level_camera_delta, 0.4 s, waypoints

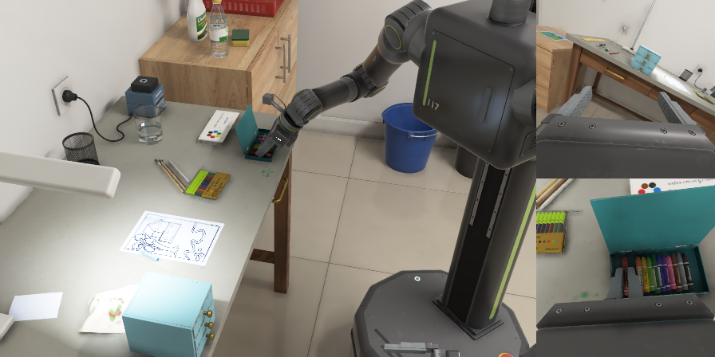R -25 908 1352, -58 80 15, 25 0 97, 7. L 212 889 591, -99 7 10, 7 -35 93, 110. Camera 926, 0 60 80, 100 1 0

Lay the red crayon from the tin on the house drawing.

R498478497500500500493 L500500500
